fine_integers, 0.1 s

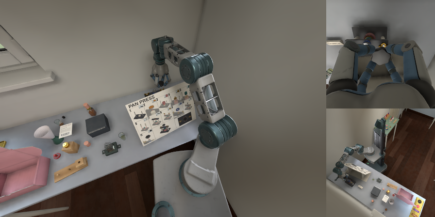R 645 111 984, 0 0 -100, -49 -87 0, 44, tips 0 -31 157, 32 0 157, 0 32 157, -31 0 157. Base. Head -6 54. Camera 12 156 1555, 58 -6 -81, -10 -100 0
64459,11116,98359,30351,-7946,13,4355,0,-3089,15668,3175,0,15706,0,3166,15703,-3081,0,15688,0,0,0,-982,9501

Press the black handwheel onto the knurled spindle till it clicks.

63515,15136,98280,30369,-7927,-21,2900,0,-1678,15123,1031,0,14791,0,1023,14784,-957,0,14735,-2,1,2,-982,9499
